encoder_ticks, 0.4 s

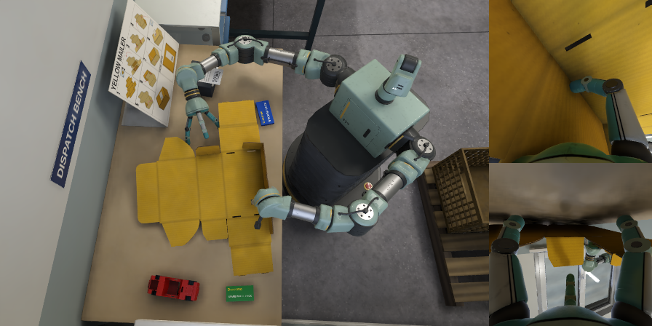R joints 77 62 -66 68 -65 87 23, 583 -329 65, 28 87 -40, -76 46 46, 142, tips 0 -82 147, 71 41 147, -71 41 147. L joints 104 11 -96 63 -95 111 -14, 543 8 32, -21 -20 -96, 85 -52 -8, 5, tips 0 7 133, 15 -8 129, 3 -7 131. Torso joints 132. Base. Camera 816 203 1278, -22 -27 -94, -80 61 1
2922,2749,1300,2826,1313,3042,2307,142,0,-82,147,71,41,147,-71,41,147,3227,2174,951,2768,962,3308,1886,5,0,7,133,15,-8,129,3,-7,131,132,0,0,2048

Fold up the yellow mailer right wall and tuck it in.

2946,2658,1275,2818,1287,3129,2238,142,0,-82,147,70,41,146,-72,41,146,3220,2175,953,2756,970,3312,1873,5,0,-7,121,7,-4,123,13,8,116,132,0,0,2048
